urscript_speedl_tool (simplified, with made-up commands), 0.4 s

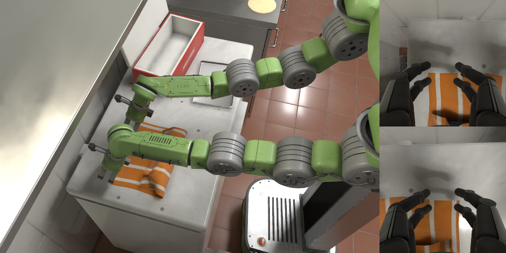R -228 1062 707, -32 94 9, 27 0 96, 47, tips 18 -32 146, 18 32 146, -18 32 147, -18 -32 146. L -287 1063 517, -33 94 9, 28 0 96, 47, tips 18 32 147, 18 -32 147, -18 -32 147, -18 32 147. Base. Camera 1108, -1 84 55, 100 1 0

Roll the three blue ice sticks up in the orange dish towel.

right: speedl(in_tool([-0.027, -0.001, 0.042, -0.01, 0.02, 0.00]), a=5)
right: rq_move(160)
right: set_thumb([0.000, 0.000, 0.000])
right: set_index([0.000, 0.000, 0.000])
right: set_middle([0.000, 0.000, 0.000])
right: set_ring([0.000, 0.000, 0.000])
left: speedl(in_tool([-0.020, -0.001, 0.046, 0.00, 0.00, 0.00]), a=5)
left: rq_move(160)
left: set_thumb([0.000, 0.000, 0.000])
left: set_index([0.000, 0.000, 0.000])
left: set_middle([0.000, 0.000, 0.000])
left: set_ring([0.000, 0.000, 0.000])
set_base([0.000, 0.000, 0.000])
